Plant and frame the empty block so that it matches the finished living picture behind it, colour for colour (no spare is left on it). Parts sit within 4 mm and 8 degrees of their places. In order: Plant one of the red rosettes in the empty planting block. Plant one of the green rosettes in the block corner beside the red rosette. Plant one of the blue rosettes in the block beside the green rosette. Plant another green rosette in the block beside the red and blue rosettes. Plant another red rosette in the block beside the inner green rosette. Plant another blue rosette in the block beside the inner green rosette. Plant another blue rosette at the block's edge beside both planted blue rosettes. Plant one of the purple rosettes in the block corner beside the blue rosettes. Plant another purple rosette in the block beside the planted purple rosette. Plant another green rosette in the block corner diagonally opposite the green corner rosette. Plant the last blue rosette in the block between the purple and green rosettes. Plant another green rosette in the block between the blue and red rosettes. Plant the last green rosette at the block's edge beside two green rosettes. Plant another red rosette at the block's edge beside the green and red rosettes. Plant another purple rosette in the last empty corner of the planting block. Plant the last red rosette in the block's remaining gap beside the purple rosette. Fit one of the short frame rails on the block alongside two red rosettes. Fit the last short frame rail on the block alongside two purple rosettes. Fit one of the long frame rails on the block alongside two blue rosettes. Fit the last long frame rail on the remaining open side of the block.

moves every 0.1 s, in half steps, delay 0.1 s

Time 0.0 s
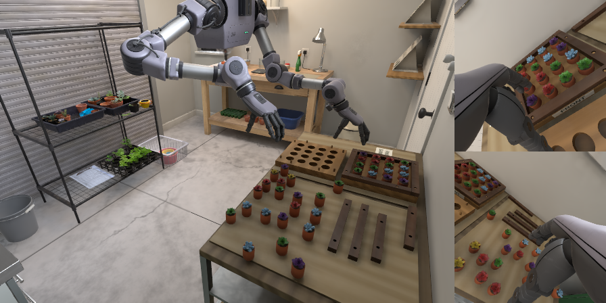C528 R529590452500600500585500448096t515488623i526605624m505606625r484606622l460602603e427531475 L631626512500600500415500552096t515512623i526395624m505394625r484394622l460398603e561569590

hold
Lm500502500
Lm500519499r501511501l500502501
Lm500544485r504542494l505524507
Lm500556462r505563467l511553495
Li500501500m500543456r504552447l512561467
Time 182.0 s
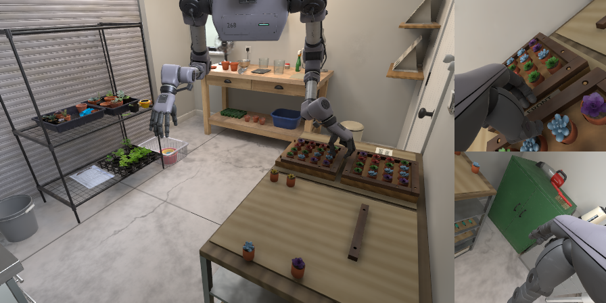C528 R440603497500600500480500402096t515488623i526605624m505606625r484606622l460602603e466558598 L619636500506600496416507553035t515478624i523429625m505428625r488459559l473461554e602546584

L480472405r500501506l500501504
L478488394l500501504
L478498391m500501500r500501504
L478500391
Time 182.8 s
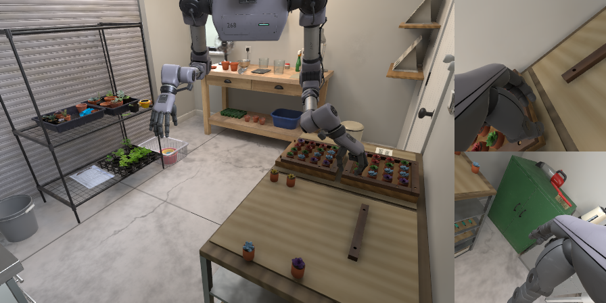C528 R440603497500600500479500402096t515488623i526605624m505606625r484606622l460602603e466558598 L610633454506600497416507553036t515479625i523428625m505428625r489460566l473462559e592570549

L477498390497498500500
L478500394
L479500393500500500500
L478498391
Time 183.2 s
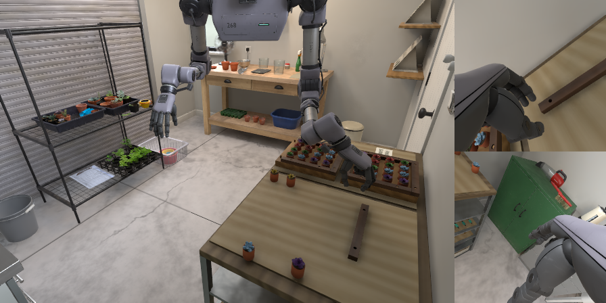C528 R440603497500600500479500402096t515488623i526605624m505606625r484606622l460602603e466558598 L605633429506600496415507553036t515479625i523428625m505428625r489460566l473462559e585575526

L479502393
L480510397
L484522415
L489538454
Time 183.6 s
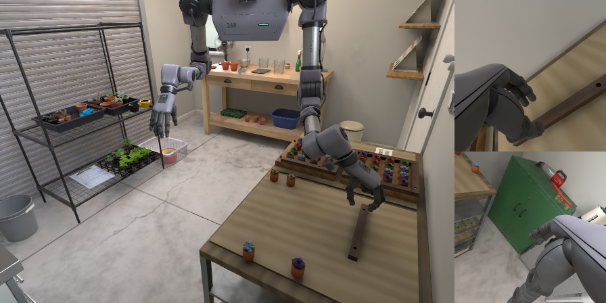C528 R440603496500600500479500402096t515488623i526605624m505606625r484606622l460602603e466558598 L601635407506600496415507553036t515479625i523428625m505428625r489460566l473462559e579573503

L495540486
L500520500
L501504501
hold
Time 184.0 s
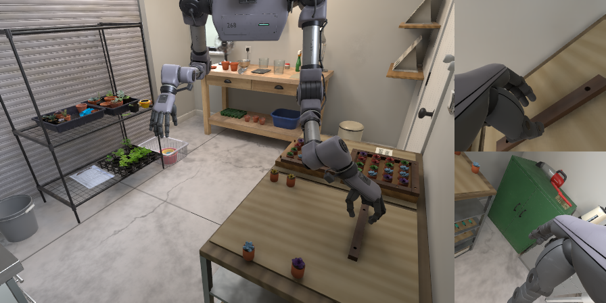C528 R440603497500600500480500402096t515488623i526605624m505606625r484606622l460602603e466558598 L600640405506600496415507553036t515479625i523428625m505428625r489460566l473462559e578572499

hold
L501520499
L503540500500498500500t500497500i500502500m500502500
L503546500t500494500i499505500m500505500
L501542499t500491500i499508500m500508500
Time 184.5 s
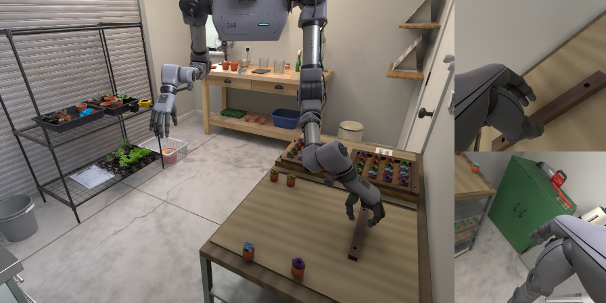C528 R440603497500600500480500402096t515488623i526605624m505606625r484606622l460602603e466558598 L600646405506600496415507552034t515478625i523429625m505429625r489460566l473462559e577571496

L501524499t500494500i500505500m500507500
Lt500495500i499505500m500505500
Lt500499500i500501500m500501500
Lt501488497i500506499m500505498r500500499l500500499
Lt502478492i499510497m500509496r500500497l500500497
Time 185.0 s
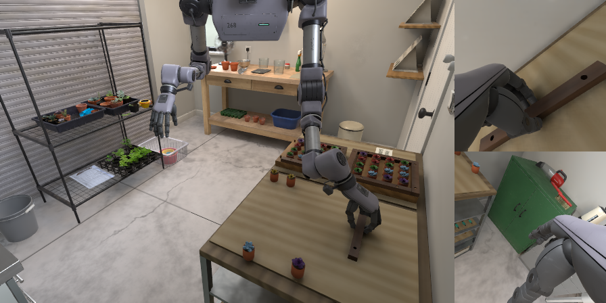C528 R440603497500600500479500402096t515488623i526605624m505606625r484606622l460602603e466558598 L601650405506600496415507552021t515471625i522435626m505435626r489460566l473462559e577570494

Lt503471488i499514495m500513494
L500496500t503473489r500500497
L500474500t503473490i499516495m500515494r500500497l500500498
L500448500500502500500l500500498
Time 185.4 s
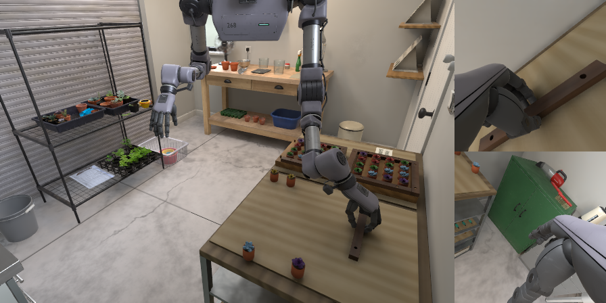C528 R440603497500600500480500402096t515488623i526605624m505606625r484606622l460602603e466558598 L601648405506600496415507552018t515469624i522436625m505436625r489460562l473462556e577571496

L500424508500506500500r500500497l500500498
L496414520500514500500t503472489i499515495m500514494r500499497l500499498
L492442536500524500500t503473490i499514495m500513494l500499498
L489478548500534500500
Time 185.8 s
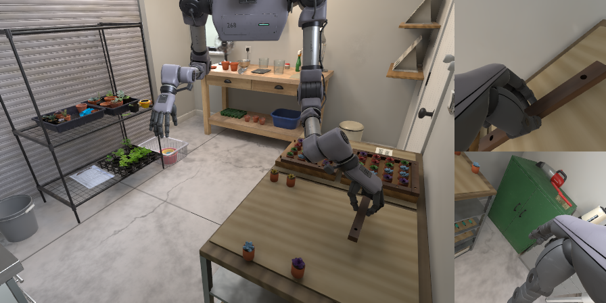C528 R440603496500600500480500402096t515488623i526605624m505606625r484606622l460602603e465558598 L600632409505600495421507561018t515469624i522436626m505436625r488459558l473461553e580574508

L488498553501536499500t503474490r500499498l500499498
L488502553500536500500t503475491i499513496m500512495
L487502552500538500500r500499498
L488502553500538500500r500499499l500499499
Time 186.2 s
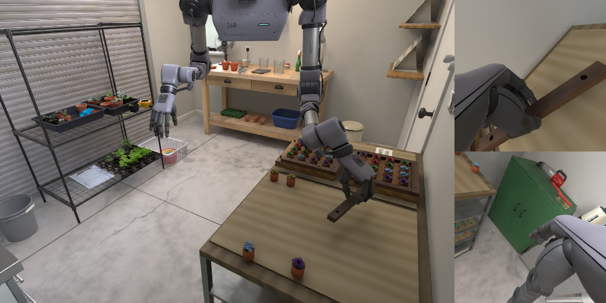C528 R440603497500600500480500402096t515488623i526605624m505606625r484606622l460602603e465558598 L597632421504600494441507581018t515470624i522436626m505436625r488458556l472460551e585575525

L488502553500538500500
L488502553501538501500
L488502553501538501500
L487500552499536501500
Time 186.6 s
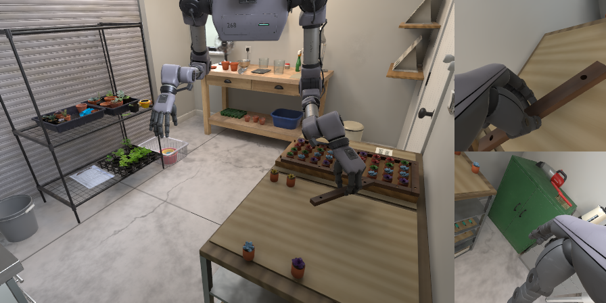C528 R440603497500600500480500402096t515488623i526605624m505606625r484606622l460602603e466558598 L594633433503600494467507594018t515470624i522436626m505436625r488457556l472460551e590573539

L487500554500536500500
L487502552501536501500
L488502553501538501500
L490500552500538500500
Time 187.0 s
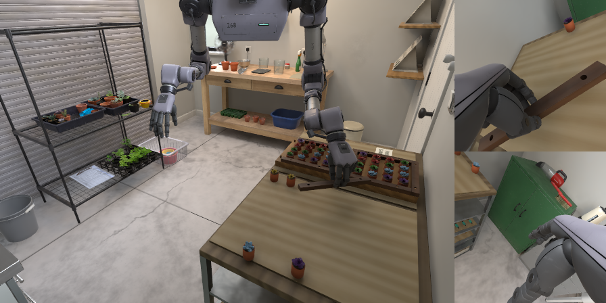C528 R440603497500600500480500402096t515488623i526605624m505606625r484606622l460602603e466558598 L591633444501600493495507600018t515470624i522436626m505436625r488457556l472460551e596569551

L490500552500538500500
L487502552501536501500
L487502552501536501500
L488500553500538500500
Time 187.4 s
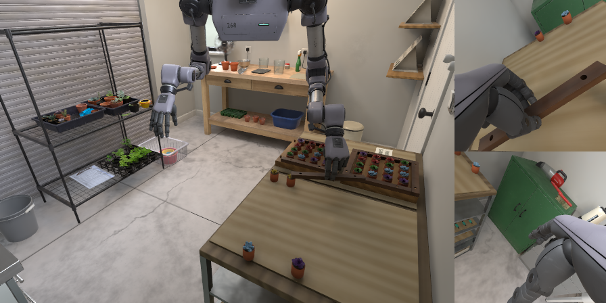C528 R440603497500600500480500402096t515488623i526605624m505606625r484606622l460602603e466558598 L588633456499600493523507597018t515470624i522436626m505436625r488457556l472460551e603563560

L490500552500538500500
L487502552501538501500
L489502550501536501500
L488502553501538501500
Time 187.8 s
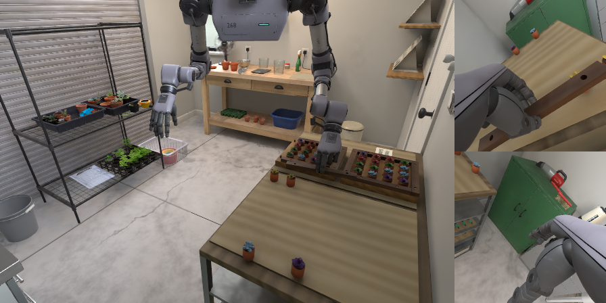C528 R440603497500600500480500402096t515488623i526605624m505606625r484606622l460602603e466558598 L585633468497600494550507586018t515470624i522436626m505436625r488457556l472460551e611557565

L490500552501538501500
L490500552501538501500
L488502553500538500500
L488502553500538500500
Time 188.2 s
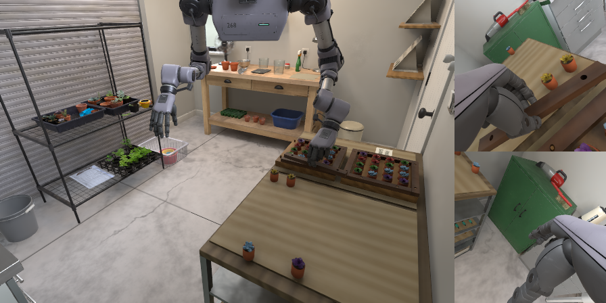C528 R440603497500600500480500402096t515488623i526605624m505606625r484606622l460602603e466558598 L583633479495600495573507569018t515470624i522436626m505436625r488457556l472460551e619551568

L487502552501538501500t504476491
L489500550501538501500
L487500552503536500500
L488502553503538500500
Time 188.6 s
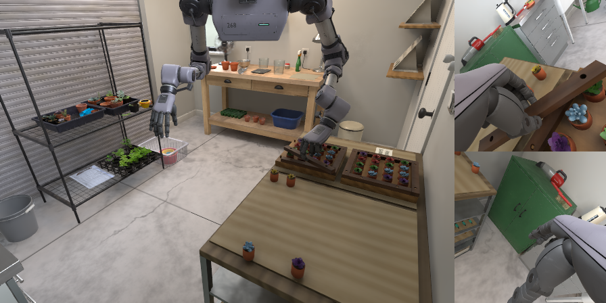C528 R440603497500600500480500402096t515488623i526605624m505606625r484606622l460602603e466558598 L580633491494600496589507546018t516470624i522436626m505436625r488457556l472460551e623547569

L488502553500538500500
L490502552500538500500
L487502552503538500500
L487500552503536500500
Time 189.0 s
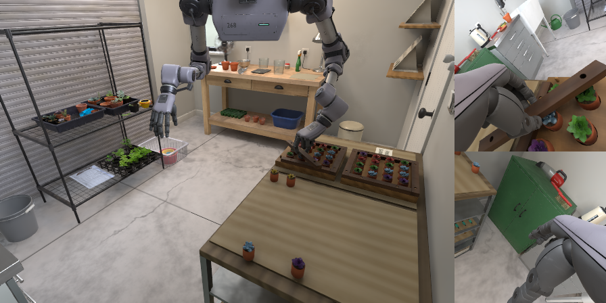C528 R440603497500600500480500402096t515488623i526605624m505606625r484606622l460602603e466558598 L577634503494600498598507518018t516470624i522436626m505436625r488457556l472460551e623545571

L487500552501538501500
L487502552500538500500
L487502549500536500500
L487500552503536500500
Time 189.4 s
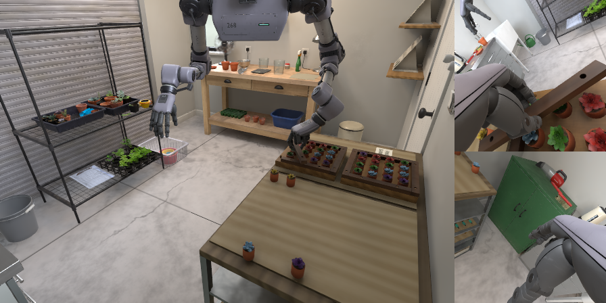C528 R440603497500600500480500402096t515488623i526605624m505606625r484606622l460602603e466558598 L574634514493600500599507489018t516470624i522436626m505436625r488457556l472460551e618546575

L488500553501538499500
L487502552500536500500
L487502552500536500500
L487500549501536499500
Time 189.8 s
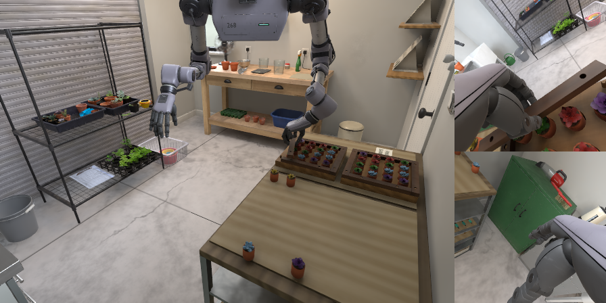C528 R440603497500600500480500402096t515488623i526605624m505606625r484606622l460602603e466558598 L572634526494600502592507462018t516470624i522436626m505436625r488457556l472460551e608547580

L489500539501530499500
L493500528501520499500
L498500515503510500500
hold
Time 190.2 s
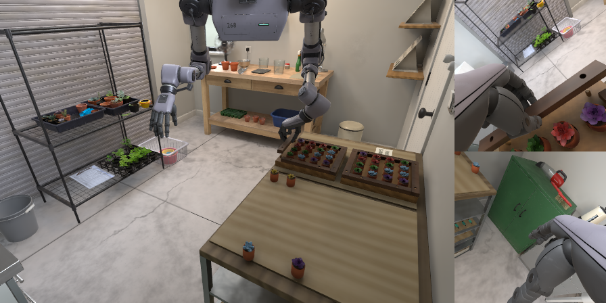C528 R440603497500600500479500402096t515488623i526605624m505606625r484606622l460602603e466558598 L570634533494600504585507448018t516470624i522436626m505436625r488457556l472460551e599548583

L501500499500500500500
Lt502476491i499514495
L499502499
L498516494500502500500
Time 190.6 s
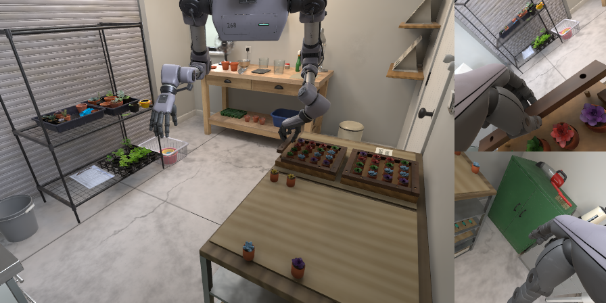C528 R440603497500600500480500402096t515488623i526605624m505606625r484606622l460602603e466558598 L570634533494600504585507447018t515470624i522436625m505436625r488457556l472460551e599548583

L496528490501504499500
L498522491t503474491
hold
hold
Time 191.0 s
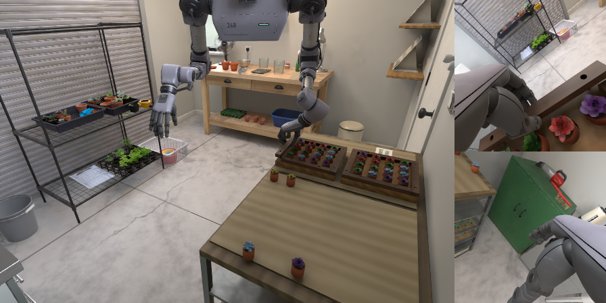C528 R440603497500600500480500402096t515488623i526605624m505606625r484606622l460602603e466558598 L569639531495600505584507446018t515470624i522437625m505436625r488457556l472460551e597552581

hold
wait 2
L500498503500498500500t503475491
L500502503
L500504500
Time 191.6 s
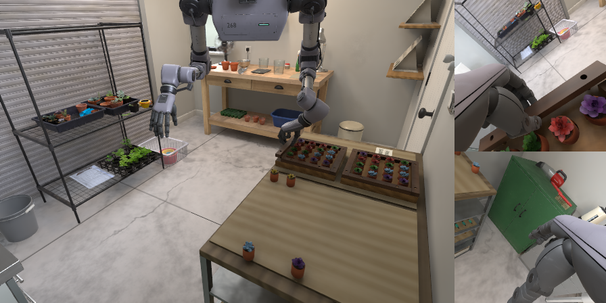C528 R440603497500600500480500402096t515488623i526605624m505606625r484606622l460602603e466558598 L569639532495600505584507447018t515470624i522437625m505436625r488457556l472460551e597551581

L500504497
L501504499
L503506500
L501508499
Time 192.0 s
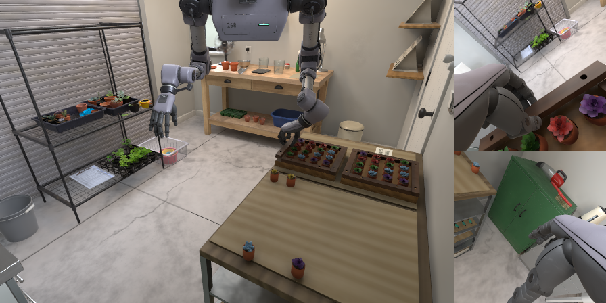C528 R440603497500600500480500402096t515488623i526605624m505606625r484606622l460602603e466558598 L570640531495600504584507447018t515470624i522437625m505436625r488457556l472460551e597552580

L500510500
L500510500
L500510500
L500510500
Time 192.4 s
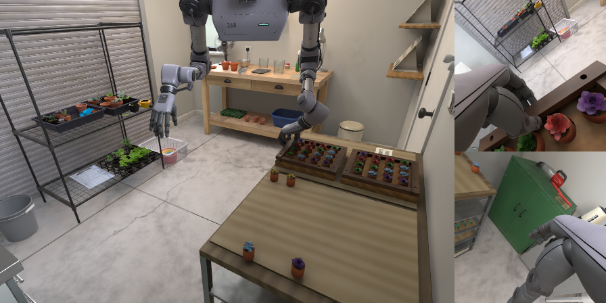C528 R440603497500600500480500402096t515488623i526605624m505606625r484606622l460602603e466558598 L570642531495600505584507447018t515470624i522437625m505437625r488457556l472460551e596553579

hold
hold
hold
L501502499t501488497i500507498m500506498
Lt500501500i500501500m500501500
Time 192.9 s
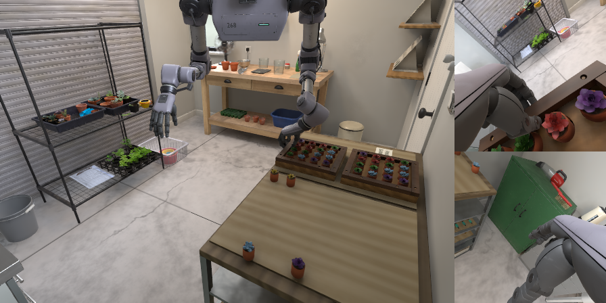C528 R440603497500600500480500402096t515488623i526605624m505606625r484606622l460602603e466558598 L570643531495600504584507447018t515470624i522437625m505437625r488457556l472460551e596553579

Li500499500m500499500
hold
Lt500500499i500499500m500499500
Lt500501500i500499500m500499500
Lt500504500i500496500m500496500
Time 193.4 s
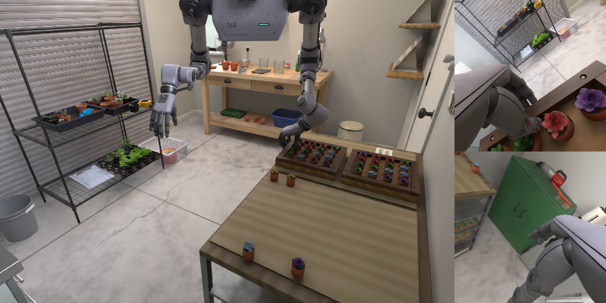C528 R440603497500600500480500402096t515488623i526605624m505606625r484606622l460602603e466558598 L570643531495600504584507447023t515472624i522434626m505434626r488457556l472460551e596553579

Lm500496499
L500486500i500498500m500498500r500501502l500501501
L500460500t500501500r500501505l500501504
L503436492t500502500i500498500m500498500r500503506
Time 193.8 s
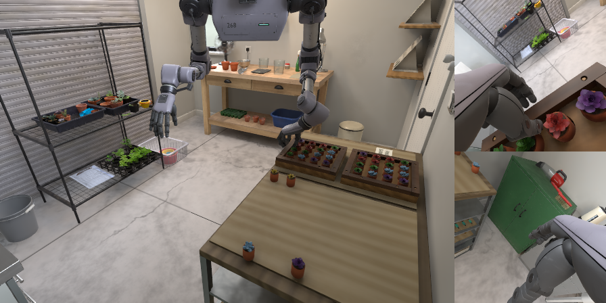C528 R440603497500600500480500402096t515488623i526605624m505606625r484606622l460602603e466558598 L570639531495600504584507447029t515476625i522431626m505431625r488458558l472460552e597551580

L507416475t500505500i501494500m500495500r500502506l500501505
L514420447t500509500i501491500m500491500r500501505l500501504
L520438420t500511500i501490500m500489500r500500504l500501504
L525452405t500512500i501489500m500489500l500501503
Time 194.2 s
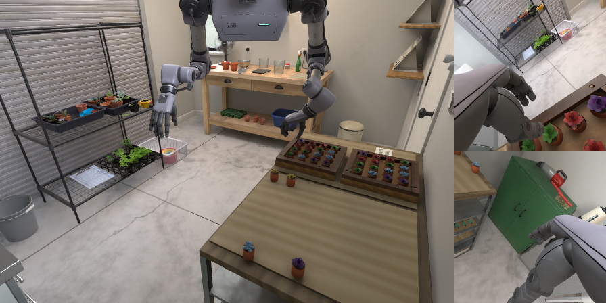C528 R440603497500600500480500402096t515488623i526605624m505606625r484606622l460602603e465558598 L573623520495600504584506447046t515483625i523423626m505423625r489460565l473462558e611550575

L526456399t500510500i501491500m500490500
L527456401m500494500
L525456402
L527456401
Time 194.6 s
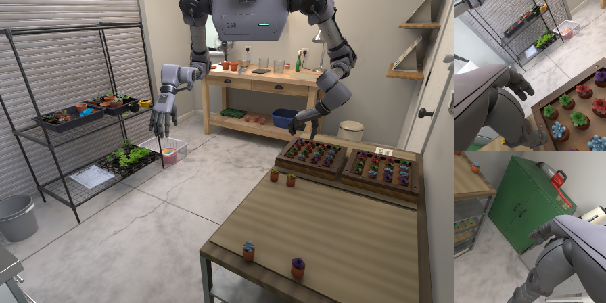C528 R440603497500600500480500402096t515488623i526605624m505606625r484606622l460602603e465558598 L579613498495600505584507447064t515493625i524414626m505413625r489460566l473462559e633549551

L525458402
L522464416
L517472434
L509482459
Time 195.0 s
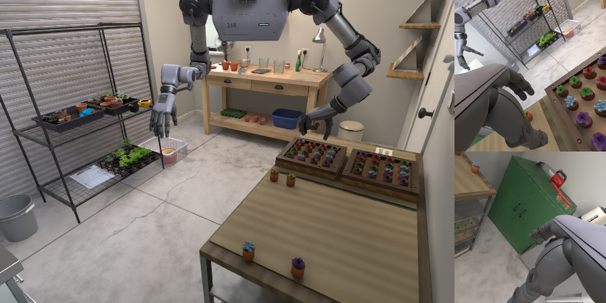C528 R440603496500600500480500402096t515488623i526605624m505606625r484606622l460602603e466558598 L583605480495600505584507447065t515493625i524414626m505413625r489460566l473462559e642545531

L504492483
hold
hold
hold
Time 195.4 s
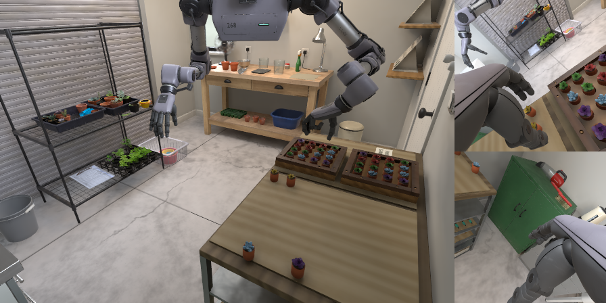C528 R440603497500600500480500402096t515488623i526605624m505606625r484606622l460602603e466558598 L584604478495600505584507447065t515493625i524414626m505413625r489460566l473462559e643545529

hold
hold
hold
hold
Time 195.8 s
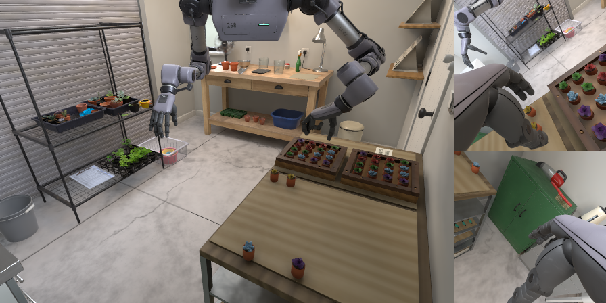C528 R440603497500600500480500402096t515488623i526605624m505606625r484606622l460602603e466558598 L584604478495600504584507447065t515493625i524414626m505413625r489460566l473462559e643545530

hold
hold
hold
hold
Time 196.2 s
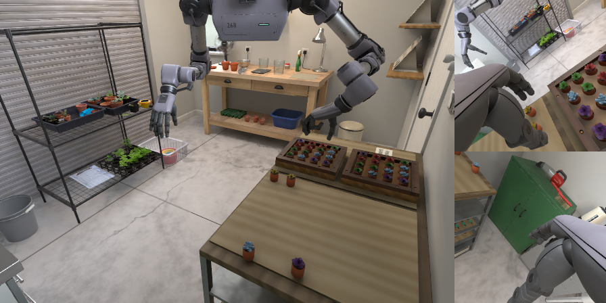C528 R440603497500600500480500402096t515488623i526605624m505606625r484606622l460602603e466558598 L584604478495600504584507447065t515493625i524414626m505413625r489460566l473462559e643545530

done
